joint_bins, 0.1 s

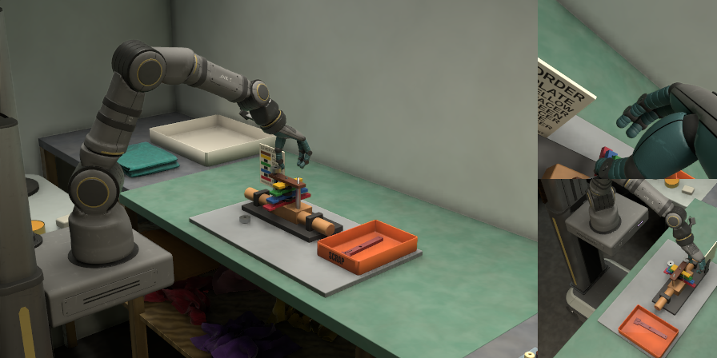R joints 35 17 35 103 -34 30 35, 554 -45 145, 0 0 -100, 96 -26 0, 36, tips 16 16 105, 20 65 106, 5 65 105. Torso joints 528. Base. Camera -522 -1301 711, 59 73 -34, 78 -63 -1

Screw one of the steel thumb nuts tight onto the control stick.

132 122 129 135 133 125 124 114 128 128 128 128 128 128 128 128 128 128 128 128 128
